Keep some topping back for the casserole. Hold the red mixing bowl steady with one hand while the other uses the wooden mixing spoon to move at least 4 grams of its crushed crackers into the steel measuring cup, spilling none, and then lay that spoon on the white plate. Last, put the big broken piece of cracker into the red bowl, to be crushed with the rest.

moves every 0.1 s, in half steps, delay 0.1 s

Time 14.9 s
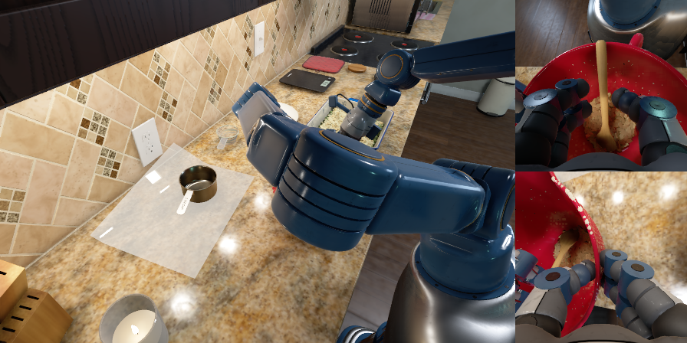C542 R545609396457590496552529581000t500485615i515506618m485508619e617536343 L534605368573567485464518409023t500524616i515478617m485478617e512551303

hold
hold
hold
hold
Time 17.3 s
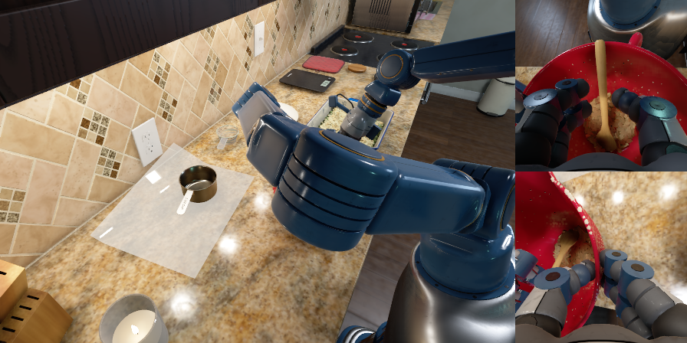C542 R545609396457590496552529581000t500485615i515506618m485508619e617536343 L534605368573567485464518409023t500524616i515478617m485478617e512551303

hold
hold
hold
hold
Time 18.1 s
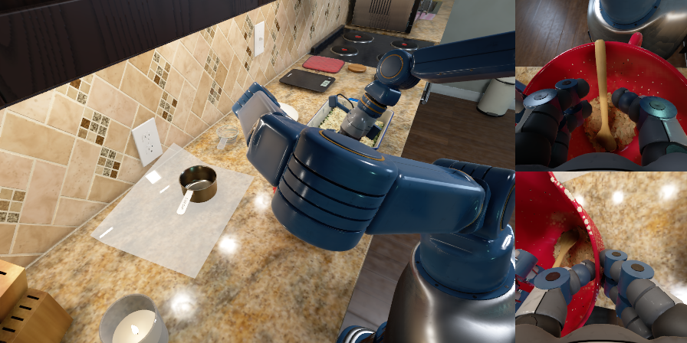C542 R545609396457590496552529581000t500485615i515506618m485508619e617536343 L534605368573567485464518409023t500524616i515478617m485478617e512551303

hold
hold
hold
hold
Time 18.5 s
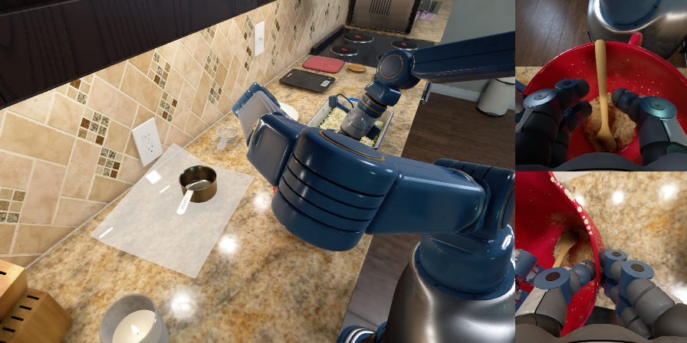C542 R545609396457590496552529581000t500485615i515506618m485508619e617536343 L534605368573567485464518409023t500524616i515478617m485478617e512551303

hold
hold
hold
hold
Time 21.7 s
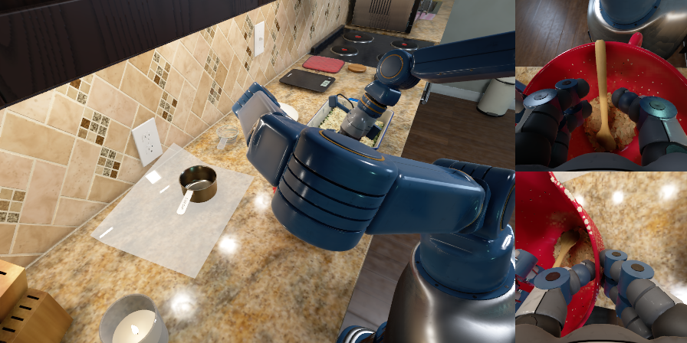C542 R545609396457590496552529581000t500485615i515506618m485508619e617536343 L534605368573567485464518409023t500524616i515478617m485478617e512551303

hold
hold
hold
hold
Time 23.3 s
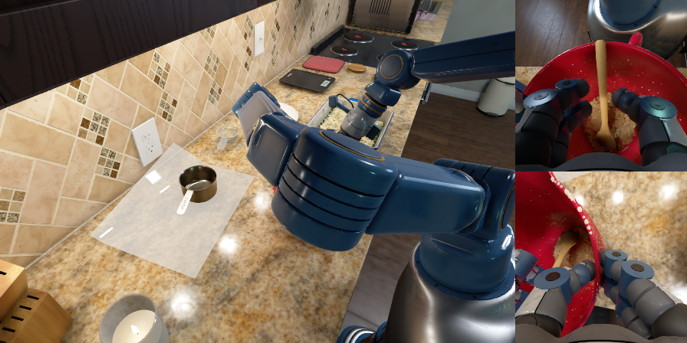C542 R545609396457590496552529581000t500485615i515506618m485508619e617536343 L534605368573567485464518409023t500524616i515478617m485478617e512551303

hold
hold
hold
hold
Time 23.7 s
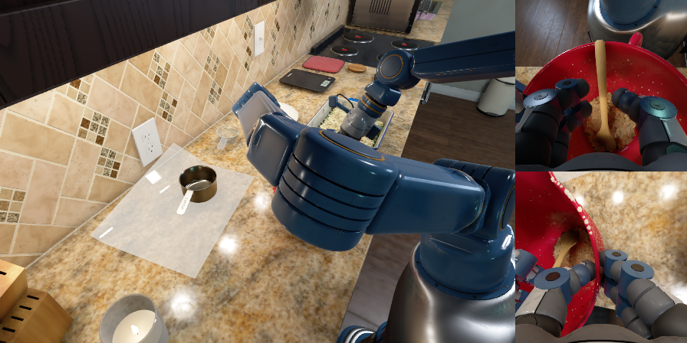C542 R545609396457590496552529581000t500485615i515506618m485508619e617536343 L534605368573567485464518409023t500524616i515478617m485478617e512551303

hold
hold
hold
hold
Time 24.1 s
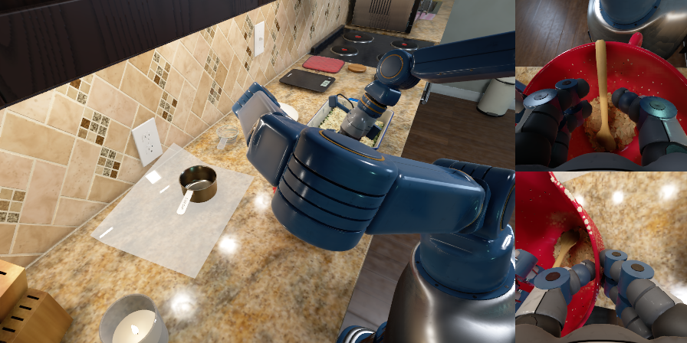C542 R545609396457590496552529581000t500485615i515506618m485508619e617536343 L534605368573567485464518409023t500524616i515478617m485478617e512551303

hold
hold
hold
hold
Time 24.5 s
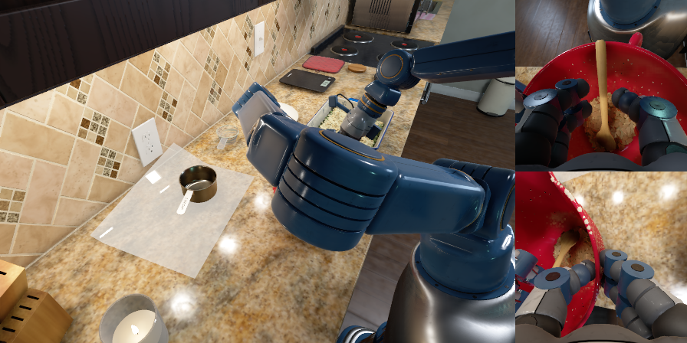C542 R545609396457590496552529581000t500485615i515506618m485508619e617536343 L534605368573567485464518409023t500524616i515478617m485478617e512551303

hold
hold
hold
hold
Rt500505497i500494497m499491495
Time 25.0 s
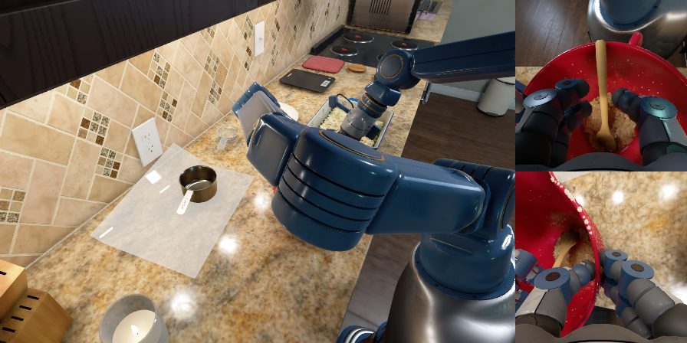C542 R545609396457590496552529581000t500485615i515506618m485508619e617536343 L534605368573567485464518409023t500524616i515478617m485478617e512551303

hold
hold
hold
hold
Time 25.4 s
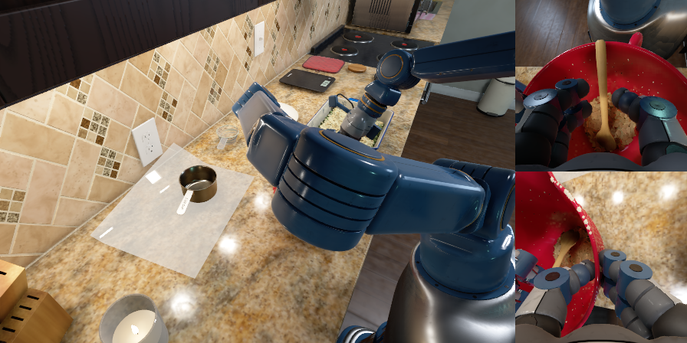C542 R545609396457590496552529581000t500484615i515505618m485508619e617536343 L534605368573567485464518409023t500524616i515478617m485478617e512551303

hold
hold
hold
hold
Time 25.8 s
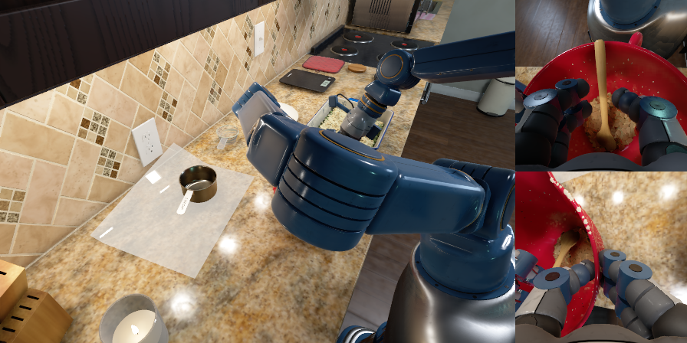C542 R545609396457590496552529581000t500484615i515505618m485508619e617536343 L534605368573567485464518409023t500524616i515478617m485478617e512551303

hold
hold
hold
hold
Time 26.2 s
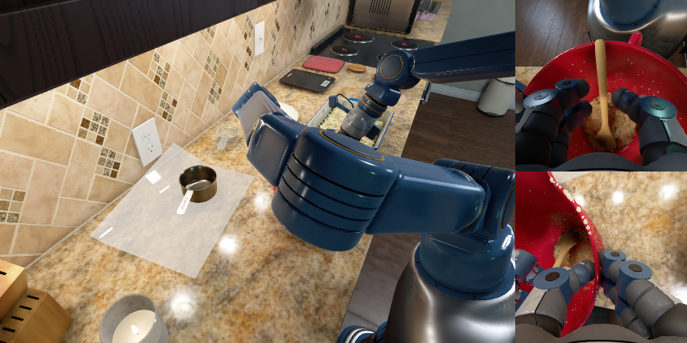C542 R545609396457590496552529581000t500484615i515505618m485508619e617536343 L534605368573567485464518409023t500524616i515478617m485478617e512551303

hold
hold
hold
hold
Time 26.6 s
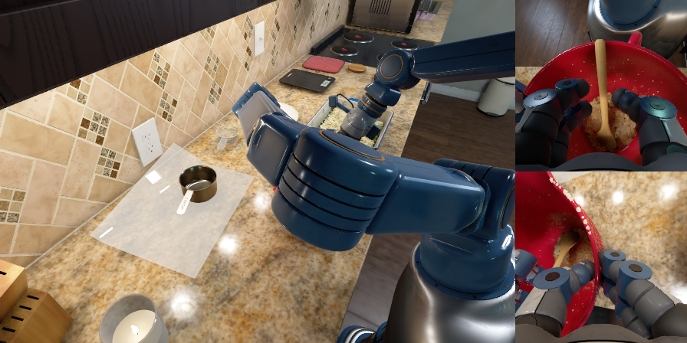C542 R545609396457590496552529581000t500484615i515505618m485508619e617536343 L534605368573567485464518409023t500524616i515478617m485478617e512551303

hold
hold
L501506502494506505500
L504516505490512510500
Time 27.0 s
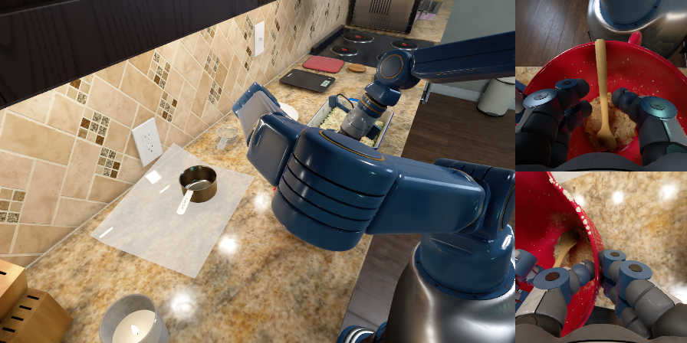C542 R545609396457590496552529581000t500484615i515505618m485508619e617536343 L534605368572567484463518409023t500524616i515478617m485478617e512551303

R500498500 L506524508484516515500
L506528508482518519500
L508528507484518518500
L510526503485516514500
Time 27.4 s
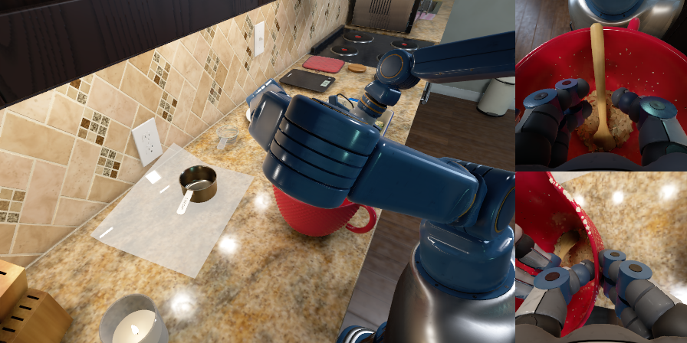C542 R545609396457590496552529581000t500484615i515505618m485508619e617536343 L535611370561572467451502413023t500524616i515478617m485478617e510547313

L512524496492510509500
L512520493
L508510494
L503502498500500500500
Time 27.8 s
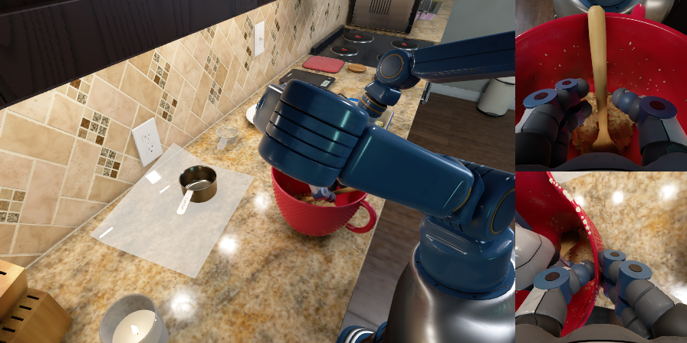C542 R545609396457590496552529581000t500484615i515505618m485508619e617536343 L538616369555573460446494416023t500524616i515478617m485478617e509546319

hold
hold
hold
hold
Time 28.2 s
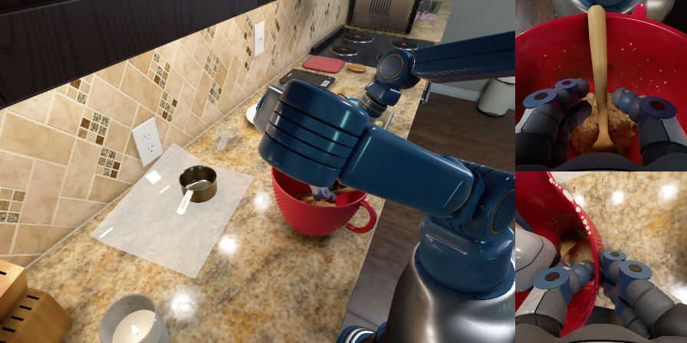C542 R545609396457590496552529581000t500484615i515505618m485508619e617536343 L538616369555573460446494416023t500524616i515478617m485478617e509546319

hold
hold
hold
hold
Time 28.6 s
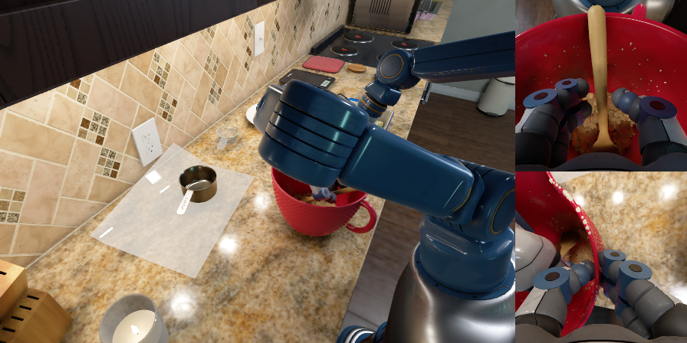C542 R545609396457590496552529581000t500484615i515505618m485508619e617536343 L538616369555573460446494416023t500524616i515478617m485478617e509546319

hold
hold
Lt500495500i500504500m500504500
hold
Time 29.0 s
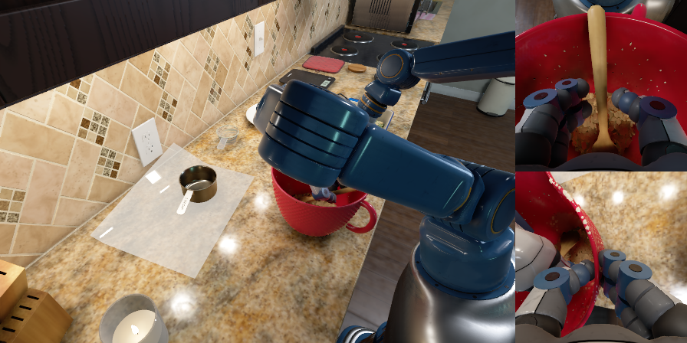C542 R545609396457590496552529581000t500484615i515505618m485508619e617536343 L538616369555573460446494416023t500524616i515478617m485478617e509546319

Lt500495500
Lt500495500i500504500m500504500
Li500504500m500504500
Lt500499499i500501500m500501500
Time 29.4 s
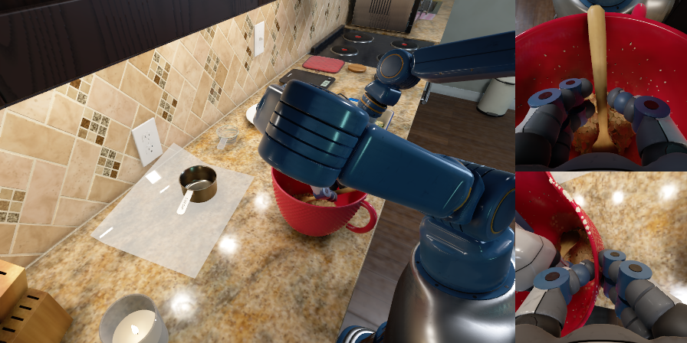C542 R545609396457590496552529581000t500484615i515505618m485508619e617536343 L538616369555573460446494416013t500518616i515482617m485482617e509546319

Lt500495498i500503499m500503499
Lt500493496i500505497m500505497
hold
Li500505497
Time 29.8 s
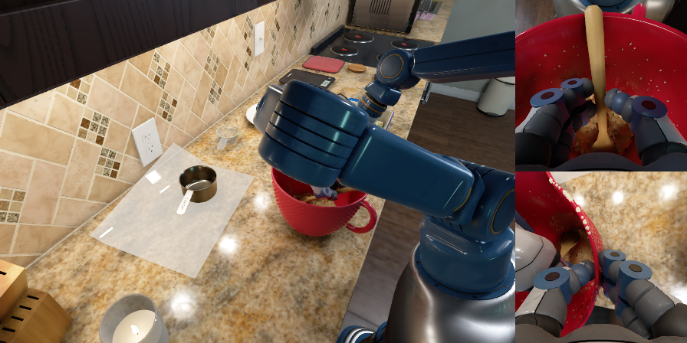C542 R545609396457590496552529581000t500484615i515505618m485508619e617536343 L538616369555573460446494416009t500515615i515484617m485484617e509546319

hold
Li500505498m500505498
hold
hold
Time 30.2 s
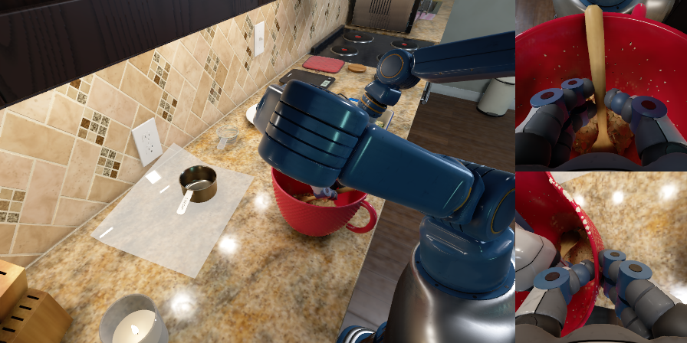C542 R545609396457590496552529581000t500484615i515505618m485508619e617536343 L538616369555573460446494416008t500515615i515484617m485484617e509546319

hold
hold
hold
hold
